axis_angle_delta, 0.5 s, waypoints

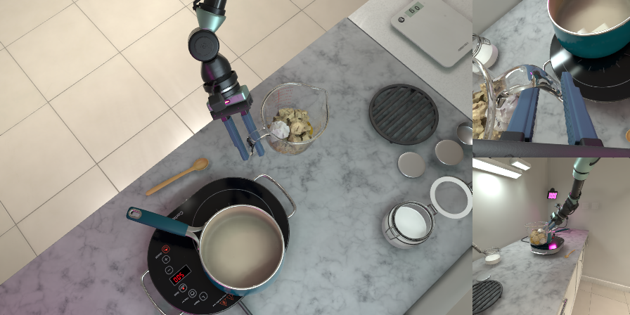R 573 -21 222, 71 -13 -70, -52 -76 -39, 24. Camera 847 -249 1089, -31 21 -93, 65 76 -4

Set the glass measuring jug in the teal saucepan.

position: 0.3 -6.9 2.5; rotation: 0.02 -0.01 -1.00 33.2; gripper: 1.8
